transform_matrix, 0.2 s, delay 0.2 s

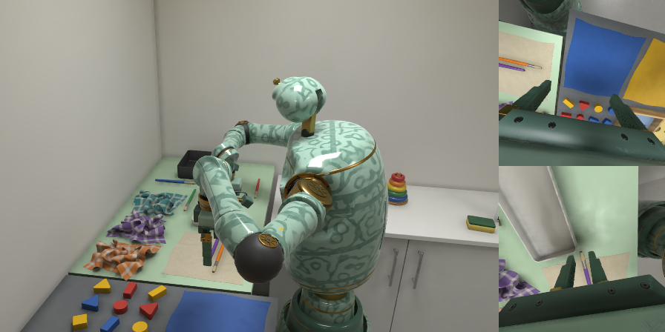R 383 -114 78, 1 0 -100, -100 0 -1, 26. L 329 296 203, 0 0 -100, -1 100 0, 110. Base. Camera 110 1235 857, 13 -91 -40, -99 -15 3
right matrix: 0.005 -1.000 0.006 0.383 -1.000 -0.005 0.004 -0.114 -0.004 -0.006 -1.000 0.078; gripper: 0.026
left matrix: -1.000 -0.009 0.000 0.329 -0.009 1.000 -0.002 0.296 0.000 -0.002 -1.000 0.203; gripper: 0.110
base: 0.000 0.000 0.000

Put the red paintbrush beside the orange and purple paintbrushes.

right matrix: 0.005 -1.000 -0.003 0.379 -1.000 -0.005 0.004 -0.201 -0.004 0.003 -1.000 0.077; gripper: 0.029
left matrix: -1.000 -0.009 0.000 0.329 -0.009 1.000 -0.001 0.296 0.000 -0.001 -1.000 0.203
